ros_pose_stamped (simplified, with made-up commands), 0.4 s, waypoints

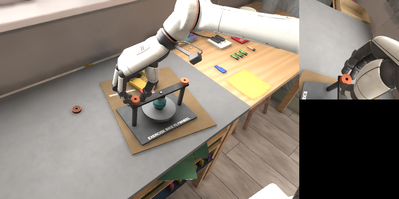R 562 241 149, 0 0 -100, 34 94 0, 19, tips 21 46 176, 34 87 178, 8 86 177, -14 61 79, -31 59 72. Base. Camera 125 488 641, 59 -40 -70, -50 -86 7
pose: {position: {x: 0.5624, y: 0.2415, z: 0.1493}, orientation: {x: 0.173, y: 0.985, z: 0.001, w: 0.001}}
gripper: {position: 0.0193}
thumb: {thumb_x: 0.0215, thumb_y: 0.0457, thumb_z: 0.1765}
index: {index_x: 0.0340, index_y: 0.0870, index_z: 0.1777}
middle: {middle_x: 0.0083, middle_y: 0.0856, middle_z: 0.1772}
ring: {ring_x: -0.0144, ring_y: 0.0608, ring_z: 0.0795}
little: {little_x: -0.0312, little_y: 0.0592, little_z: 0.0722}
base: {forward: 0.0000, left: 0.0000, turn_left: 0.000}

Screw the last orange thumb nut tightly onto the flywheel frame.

pose: {position: {x: 0.5621, y: 0.2389, z: 0.1490}, orientation: {x: 0.172, y: 0.985, z: 0.001, w: 0.001}}
gripper: {position: 0.0046}
thumb: {thumb_x: 0.0227, thumb_y: 0.0602, thumb_z: 0.1723}
index: {index_x: 0.0328, index_y: 0.0805, index_z: 0.1759}
middle: {middle_x: 0.0081, middle_y: 0.0772, middle_z: 0.1738}
ring: {ring_x: -0.0146, ring_y: 0.0611, ring_z: 0.0789}
little: {little_x: -0.0305, little_y: 0.0587, little_z: 0.0727}
base: {forward: 0.0002, left: 0.0000, turn_left: 0.000}
